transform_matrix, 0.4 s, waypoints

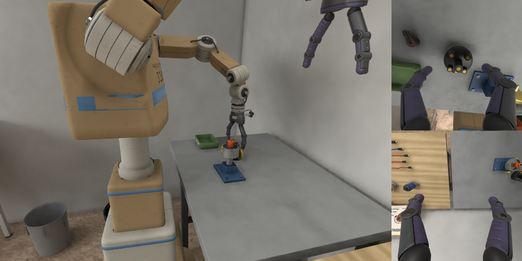R 441 -322 460, 0 0 -100, 0 100 0, 126, tips 0 -74 146, 0 74 147. L 446 176 82, 0 0 -100, 25 -97 0, 100, tips 0 59 146, 0 -58 147. Base. Camera 87 -731 483, 17 92 -34, 98 -18 1
right matrix: -1.000 0.001 -0.002 0.441 0.001 1.000 0.002 -0.322 0.002 0.002 -1.000 0.460; gripper: 0.126; thumb: 0.000 -0.074 0.146; index: 0.000 0.074 0.147
left matrix: 0.968 0.252 0.002 0.446 0.252 -0.968 0.002 0.176 0.002 -0.001 -1.000 0.082; gripper: 0.100; thumb: 0.000 0.059 0.146; index: 0.000 -0.058 0.147
base: 0.000 0.000 0.000

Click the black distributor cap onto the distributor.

right matrix: -1.000 0.001 -0.001 0.441 0.001 1.000 0.001 -0.322 0.001 0.001 -1.000 0.460
left matrix: 0.968 0.252 0.004 0.446 0.252 -0.968 0.000 0.178 0.004 0.001 -1.000 0.041; gripper: 0.074; thumb: 0.000 0.049 0.147; index: 0.000 -0.040 0.147
